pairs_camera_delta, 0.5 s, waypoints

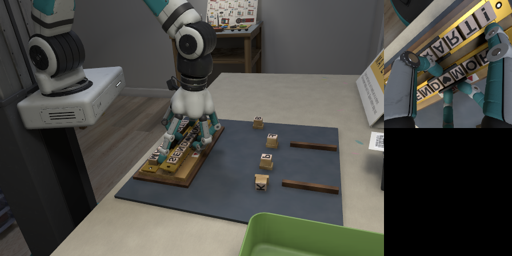R -5 36 762, -5 86 50, 93 23 -29, 37, tips 0 -28 133, 93 -30 143, 15 21 132, -15 21 133, -95 -31 143. Base. Camera 408, -10 -89 -45

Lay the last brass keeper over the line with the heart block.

position x=+1 y=+5 z=+2 rotation rx=+0.4 ry=+0.0 rz=+0.0 grip=-15 thumb thumb_x=+0 thumb_y=+2 thumb_z=+0 index index_x=+0 index_y=+0 index_z=-1 middle middle_x=-1 middle_y=-1 middle_z=-1 ring ring_x=+0 ring_y=-3 ring_z=-1 little little_x=+0 little_y=+0 little_z=+0 | base forward=+0 left=+0 turn_left=+0.0
